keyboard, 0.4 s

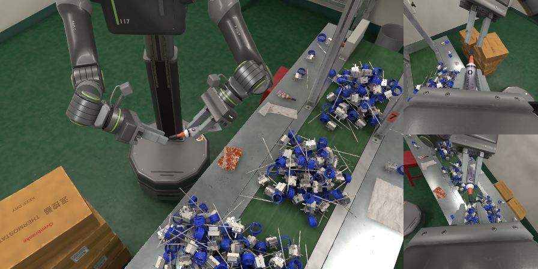R -107 682 498, 79 60 5, 36 -41 -84, 25. L -18 692 529, -69 62 -36, -37 12 92, 25. Camera 1158, 0 80 60, 100 0 0

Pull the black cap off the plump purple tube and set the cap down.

R> d26 f2 w9 L> d1 x3
